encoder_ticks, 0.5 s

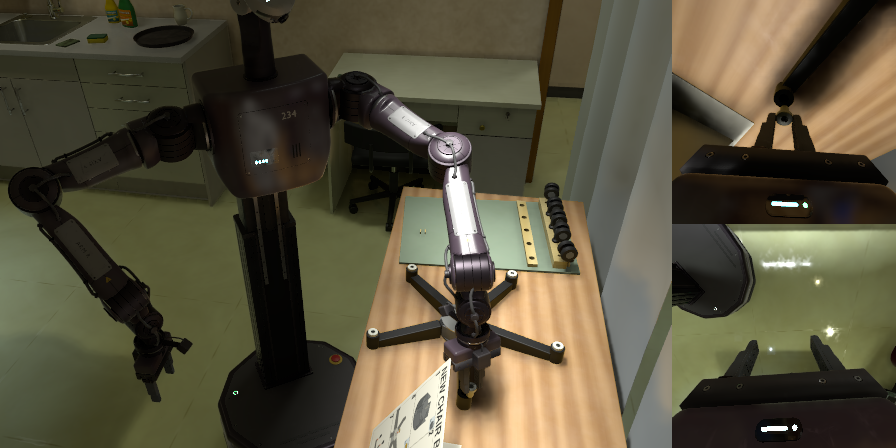R joints 67 79 -119 108 -41 -18 -128, 286 -382 1, 0 0 -100, 86 -50 0, 75. L joints 79 24 -106 48 -61 2 118, 642 240 87, 14 0 -99, -2 100 0, 23. Torso joints 831. Base. Camera 1352 -314 1127, -77 28 -58, 37 93 -4
2814,2946,695,3276,1580,1841,594,75,2950,2321,839,2597,1359,2073,3395,23,831,0,0,2048

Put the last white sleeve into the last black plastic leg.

2814,2946,695,3276,1581,1841,594,75,2948,2356,852,2660,1357,2048,3421,0,831,0,0,2048
